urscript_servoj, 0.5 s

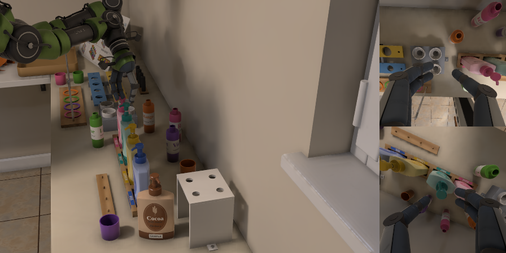R joints -40 43 49 -46 -103 -86, 594 93 231, -2 -13 -99, -47 88 -11, 48, tips 0 -33 144, 12 31 147, -12 32 148. L joints 18 27 80 42 -112 81, 620 318 240, 10 0 -100, -6 -100 -1, 35, tips 0 27 145, 12 -26 146, -12 -26 147. Torso joints 837. Base. Camera 431 -1274 812, 24 86 -45, 96 -27 0
servoj([-0.6984, 0.7569, 0.8485, -0.7946, -1.8028, -1.5003]) # right
rq_move(158) # right
set_thumb([0.000, -0.033, 0.144]) # right
set_index([0.012, 0.031, 0.147]) # right
set_middle([-0.012, 0.032, 0.148]) # right
servoj([0.3089, 0.4748, 1.3898, 0.7337, -1.9514, 1.4198]) # left
rq_move(183) # left
set_thumb([0.000, 0.027, 0.145]) # left
set_index([0.012, -0.026, 0.146]) # left
set_middle([-0.012, -0.026, 0.147]) # left
set_torso([0.837])
set_base([0.000, 0.000, 0.0000])

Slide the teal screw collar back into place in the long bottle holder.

servoj([-0.6917, 0.7616, 0.7321, -0.7822, -1.7188, -1.4259]) # right
rq_move(162) # right
set_thumb([0.000, -0.033, 0.145]) # right
set_index([0.012, 0.030, 0.146]) # right
set_middle([-0.012, 0.031, 0.147]) # right
set_thumb([0.000, 0.026, 0.145]) # left
set_base([0.000, 0.000, -0.0003])
